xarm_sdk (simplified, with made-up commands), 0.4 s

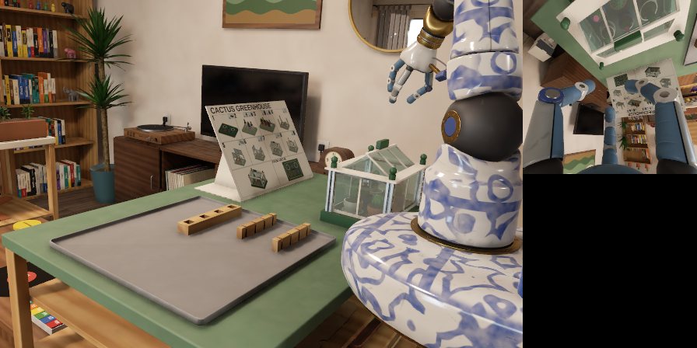R 345 -445 339, 44 -24 -87, 79 56 25, 50, tips 0 -33 147, 28 17 147, -28 16 147. Base. Camera -59 727 410, 56 -79 -25, -80 -59 6
arm.set_servo_cartesian([345.4, -445.0, 339.1, 164.1, 25.6, 118.4])
arm.set_gripper_position(299)
arm.move_thumb(0.0, -33.1, 146.7)
arm.move_index(28.4, 16.7, 146.6)
arm.move_middle(-28.5, 16.5, 146.8)
base.move(0.0, 0.0, 0.0)

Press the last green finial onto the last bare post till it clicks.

finish()
